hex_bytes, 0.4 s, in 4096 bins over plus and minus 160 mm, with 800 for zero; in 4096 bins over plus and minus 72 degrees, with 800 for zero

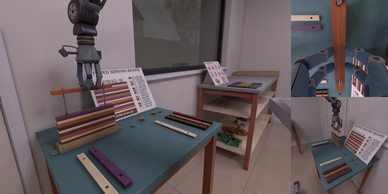R -217 77 545, -4 100 0, -69 -2 72, 16, tips 19 -15 145, 18 16 146, -18 16 145, -18 -16 145. Base. Camera 1132, -1 23 97, 100 4 0

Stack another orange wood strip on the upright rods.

8097FA8E082C7DC801FE8800800800800800800800800800800800800800800800
